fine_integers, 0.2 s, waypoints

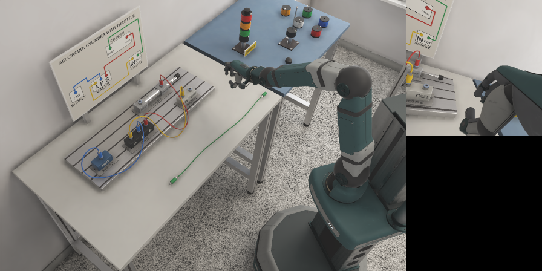R 309 -552 997, 35 -31 -88, 7 -93 36, 15, tips 17 26 106, 17 68 107, 6 44 74. Base. Camera 748 518 2095, -18 -59 -79, -96 29 0
30879,-55153,99672,27461,1870,4855,1510,1714,2586,10639,1726,6805,10748,645,4386,7402,0,0,0

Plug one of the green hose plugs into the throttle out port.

21079,-55067,96710,28755,4631,-623,1462,1708,2574,10639,1730,6833,10736,645,4401,7356,13,0,11
